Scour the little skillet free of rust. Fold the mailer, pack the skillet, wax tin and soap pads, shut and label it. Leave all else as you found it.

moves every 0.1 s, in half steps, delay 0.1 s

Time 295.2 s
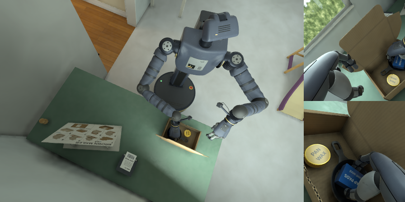C573 R555790274501600500511500401049t515513625i524577626m507577626r490543557l478542552e492753353 L598729272493599492557511581042t515482624i524425625m507425625r490459566l479460559e685726320

R502438504t500493499i500508499m500508499r500498504l500500501 L419452475510482492500
R503430507t500496499r500499503l501497503 L420454474509484494500
R501420510499498502500t500498500i500504500r500497504l501499503 L422458470509486494500
R502418515499494502500r500498504l501497504 L424462467508486495500
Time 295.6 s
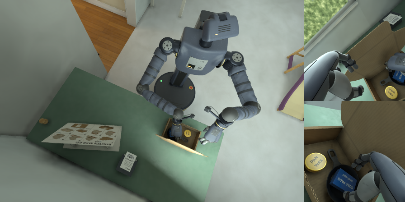C573 R555776276500600499511499401062t515508624i524585625m507585625r490541560l478540554e491748350 L580719267499600499546501589042t515482624i524425625m507425625r490459566l479460559e661715308

R495438516498486503500 L428470457505490496500
R488464516497478508500l501499503 L432482446502494497500
R482484517494472510500r500500502e469480511 L435492434
R479494518492468509500e462482519 L444498432
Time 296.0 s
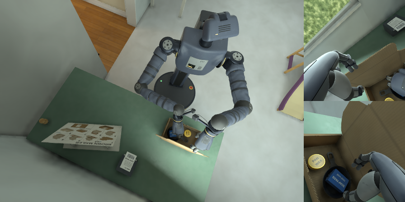C573 R554764279496600497523498403063t515508625i524586626m507586625r490539563l479538557e488742349 L565713256502600504540495591042t515482624i524425625m507425625r490459566l479460559e640705306

R479500518494466510500l500500501 L468502457
R479500518493466512500r500501501l500500501 L491502485
R481500519493466512500
R480500521494466510500r500501501
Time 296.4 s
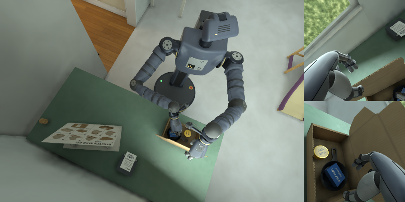C573 R549763282490599489547495412063t515508625i524586626m507586625r490540565l479538559e480740354 L559712249502600504540496591042t515482624i524424625m507425625r490459566l479460559e629701307

R478500520492466509500
R477500518492466509500
R477500518494466510500
R478498520494466510500
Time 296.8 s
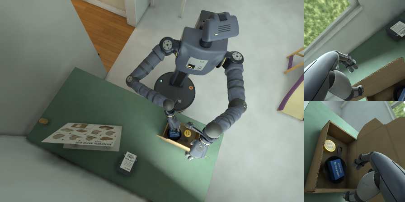C573 R544763286486597480569495428063t515508625i524586626m507586625r490540566l479539559e473738360 L559712249502600503540496591042t515482624i524424625m507425625r490459566l479460559e629701307

R478498520494466510500
R477500518494466510500
R478502517492468509500
R481510512492470509500
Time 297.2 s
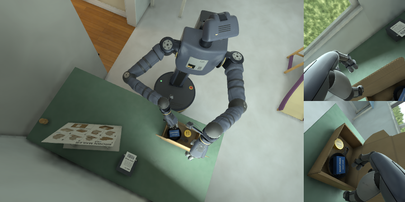C573 R539762290485594471585497448063t515508625i524586626m507586625r490540566l479539559e467736365 L559712249502600503540496591042t515482624i524424625m507425625r490459566l479460559e629701307

R494536491496480507500
R505558473498490503500
R508544479
R503518492
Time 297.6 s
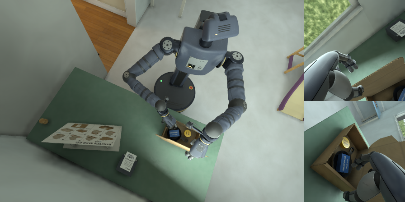C573 R538770287485593466591500460063t515508625i524586626m507586625r490540566l479539559e467738367 L559712249502600503540496591042t515482624i524424625m507425625r490459566l479460559e629701307

R500502500500500500500
hold
hold
hold
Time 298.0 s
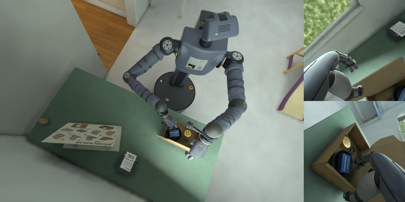C573 R538770287485593466592500460063t515508625i524586626m507586625r490540566l479539559e468739367 L559712249502600503540497591042t515482624i524424625m507425625r490459566l479460559e629701307

R499532497t500507500i500493500m500492500 L501530503499500502500t500495500i500505500m500504500
R498562496t500511500i500489500m500488500 L502554508497500501500e529530495
R498570499t500511500i500489500m500488500 L504564505t500499500i500501500m499500500
R500556500t500510500i500489500 L502556501t501492498i500503499m499503499r500500499
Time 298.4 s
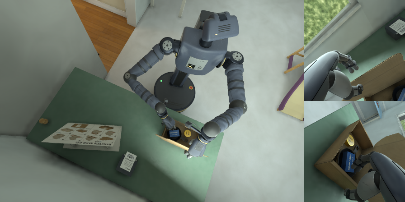C573 R538778287485593466592500460047t515515625i524578626m507577625r490540566l479539559e468742368 L559719250501600502540498591034t515478624i524429625m507428625r490459566l479460559e632705306

R502532501t500503500i500494500m500495500 L500536500t500499500i500501500m500502500r500501500
Rt500503500i500496500m500496500 Lt501493499i500504500m500504500r500500499
Rt500501499i500498499m500499500 Lt501489498i499506499m500506499r500500497l500500498
Rt500509498i499495499m500497499r500500499l500501499 Lt500502500i500499500m500500501r500500501l500501501
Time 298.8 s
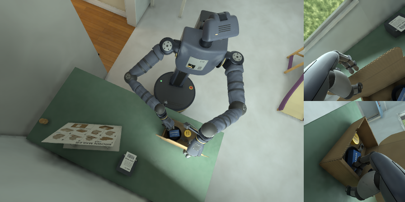C573 R538784287485593466592500460033t515521625i524570626m507570625r490540566l479539559e469744369 L559725250501600502540498591027t516473624i524431625m506431625r490460565l479460559e634709306

R500502500t500502500i500499500m500499500r499500500l500501500 Lt499506501i500498500r500500501
Rt500507499i500497500m500496499r500500499l500501499 Lt499508502
Rt500498501i500503501m500501501r500500501l500500501 Lm500498500
Ri500502500 L502500501499500502500
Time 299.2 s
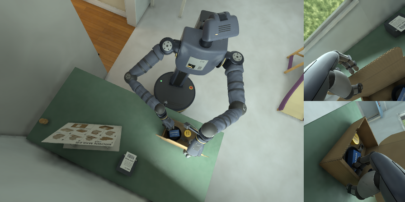C573 R538784287485593466592500460025t515527624i524567625m507568625r490540565l479540558e469744369 L559725250501600502540498591031t515476624i524430625m506430626r490460566l478461560e634709306

hold
hold
hold
Rt500505500i500496500m500495500 Lt500495500i500503501m500504500
Rt500506500i500495500m500494500 Lt500494500m500505500
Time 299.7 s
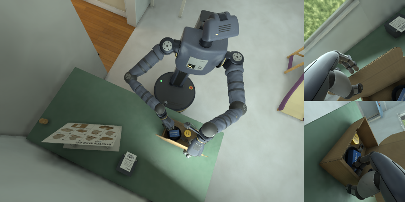C573 R538784287485593466592500460029t515525625i524569625m507570626r490540566l479539559e469744369 L560725250501600502540498591032t515477625i524430625m506429625r490460566l478461560e635710306

Rm500494500 Lt500494500i500504500m500505500
Rt500505500i500495500m500494500 Lt500495500i500506500m500505500
Rt500505500i500495500m500494500 Lt500496500i500506500m500505500
Ri500495500m500494500 Lt500495500i500506500m500505500
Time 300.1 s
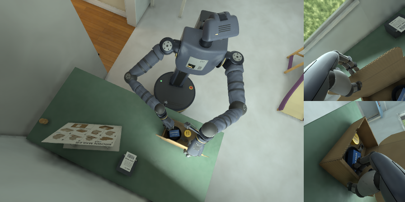C573 R538784287485593466592500460017t515531625i524564625m507563626r490540566l479539559e469744369 L560725250501600502540498591020t515470625i524435626m506435625r490460566l478461560e635710306

Rt500505500i500495500m500494500 Lt500495500i500506500m500505500
Rt500505500i500495500m500494500 Lt500495500i500506500m500505500
Rt500500499i500495500m500499499 Lt500495500i500506500m500505500
Rt500500499 Lt500495500i500507500m500505500
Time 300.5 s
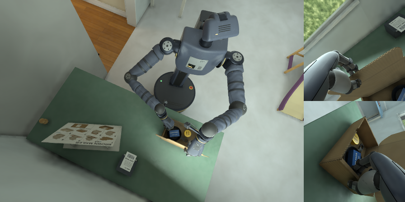C573 R538784287485593466592500460007t515535625i524558626m507557626r490540566l479539559e469744369 L560725250501600502540498591007t515464625i524442626m506441626r490460566l478461560e635710306

Rt501517494i498494497m499491495r500500499l500500499 Lt500495500m500505500
Rt503531487i497488494m498484493r500500497l500500497 Lt500497500i500503499m500501500
R499502502t505540479i496482491m498480489l501500497 Lt501485494i498509496m500506496r500500499l500499499
Rt505538480r500500497 Lt503471485i496515492m499512492r500500497l501500497
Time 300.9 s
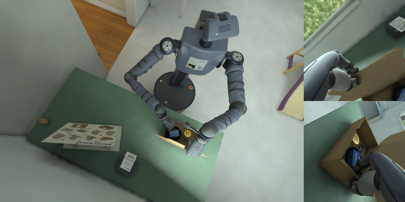C573 R538784287485593466592500460004t515536624i523556625m506555625r490540565l478539558e469745369 L560725250501600501540498591000t515462625i524447627m506446626r490460566l478461560e635710306

R500502500r500500497l501501498 Lt505462478i494520490m498517490
R500510500l501500498 Lt505464479m498516491r500500497l501499497
R500518500r500500497l500500498 L501500503497500501500t505464479r500500497l501499497
Rr500500497l500500498 L502500508487500506500i493520490
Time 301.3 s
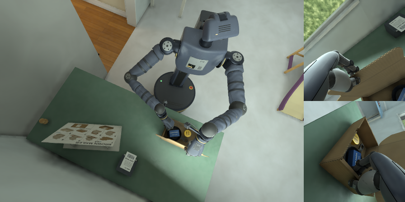C573 R538784287486593465592499460003t515537624i523555625m506555625r490540561l479540555e469745369 L560725250501600502540498592000t515459624i525447626m507447624r490460563l479461557e635710306

L506502513474500512500r500500497l500500498
R500518500m499481490r500501497l500501498 L509504515467500515500
L508504517467500515500t505465480r500499497l500500498
L506504518467500515500
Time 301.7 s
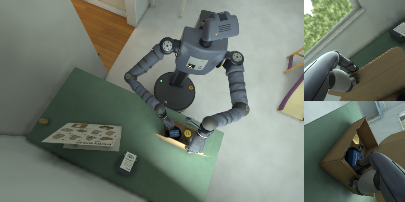C573 R538784287486593465592499460003t514537624i523555625m506555625r491540559l479540553e469745369 L561725252494599484539517590000t516458624i525447626m507447625r490460560l479460554e644715306

Rr499501499l500501499 L507506516467500515500
L507506516467500515500m497517490r500499498l500499498
L507506516467502515500
Rr500501499 L507508516467502515500
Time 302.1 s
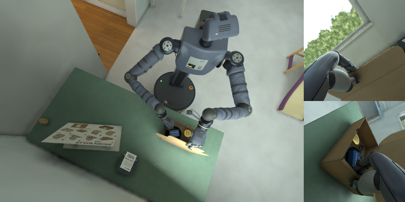C573 R538784287486593465592499460003t514537624i523555625m505555625r490542557l478541552e469745369 L562726255483590460536543583000t515458624i525447626m507446625r490459558l479460552e653723308

L507510516467500515500i493521489r500499499l500499499e532532513
L505510515467500515500
L504512512467502515500
L504514512466502517500
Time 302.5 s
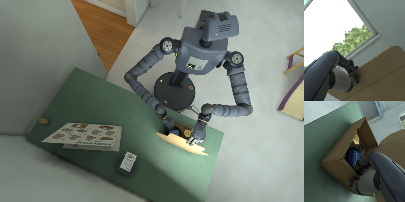C573 R538784287486592465592499460003t514537624i523555625m505555625r490542556l478541551e469745369 L563726258474575440530566569000t515458624i525447626m508446625r490458556l478459551e661732311

L506518513466502517500
L506520513466504517500
L507524511464508516500e527544529
Re499494497 L505526510464508516500
